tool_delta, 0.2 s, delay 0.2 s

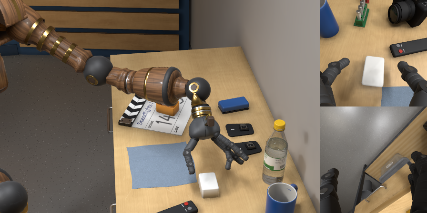R -333 1027 798, 0 100 0, 64 0 77, 126, tips 0 -75 145, 23 74 147, 0 74 147, -23 74 147. L 120 1035 1159, 12 64 -76, -99 0 -15, 88, tips 0 54 145, 23 -102 129, 0 -52 146, -23 -98 133. Camera 1122, -1 58 82, 100 2 0

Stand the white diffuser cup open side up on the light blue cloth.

R500500500 L474500521497500503476t500488500i500500500m500513500r500496496
